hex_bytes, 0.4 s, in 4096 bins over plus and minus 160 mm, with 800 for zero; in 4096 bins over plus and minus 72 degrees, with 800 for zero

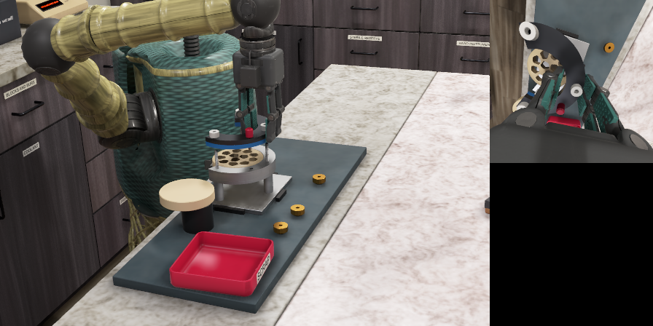R 5 523 1363, 0 100 0, 92 0 -40, 35. Camera 1700, -2 40 92, 100 5 0

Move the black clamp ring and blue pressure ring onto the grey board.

A4681A6E68008007FFFFF
